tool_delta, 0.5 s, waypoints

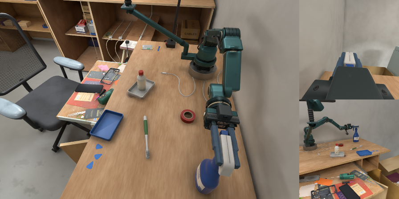R 170 347 130, -18 -3 -98, -98 0 18, 24. Camera 557, 0 74 67, 100 1 0

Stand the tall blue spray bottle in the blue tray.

R547500501500500500488
